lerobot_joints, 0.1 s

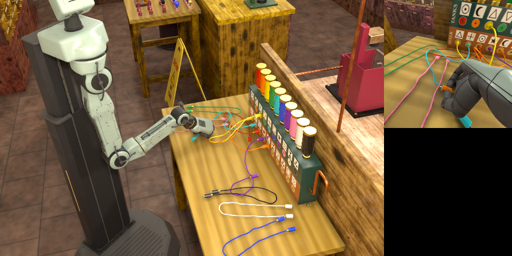R joints -71 -4 111 3 -66 38, 192 491 1, -34 28 -90, 73 68 -7, 1, tips 23 40 129, 25 68 131, 8 52 77, -13 50 69. Torso joints 618. Base. Camera 1251 -811 1331, -52 60 -61, 78 62 -6
{"j1.pos": -71.2, "j2.pos": -3.6, "j3.pos": 110.5, "j4.pos": 2.9, "j5.pos": -66.3, "j6.pos": 37.6, "grip.pos": 1, "thumb_x.pos": 22.5, "thumb_y.pos": 40.4, "thumb_z.pos": 128.6, "index_x.pos": 24.7, "index_y.pos": 67.6, "index_z.pos": 130.9, "middle_x.pos": 8.2, "middle_y.pos": 52.5, "middle_z.pos": 77.2, "ring_x.pos": -13.4, "ring_y.pos": 50.3, "ring_z.pos": 68.7, "t1.pos": 618.3, "forward.pos": 0.0, "left.pos": 0.0, "turn_left.pos": 0.0}

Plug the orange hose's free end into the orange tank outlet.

{"j1.pos": -71.1, "j2.pos": -3.6, "j3.pos": 110.9, "j4.pos": 2.9, "j5.pos": -66.7, "j6.pos": 37.7, "grip.pos": 0, "thumb_x.pos": 24.8, "thumb_y.pos": 62.4, "thumb_z.pos": 116.4, "index_x.pos": 28.9, "index_y.pos": 46.7, "index_z.pos": 117.6, "middle_x.pos": 8.2, "middle_y.pos": 53.4, "middle_z.pos": 76.3, "ring_x.pos": -13.3, "ring_y.pos": 50.4, "ring_z.pos": 68.4, "t1.pos": 618.2, "forward.pos": 0.0, "left.pos": 0.0, "turn_left.pos": 0.0}
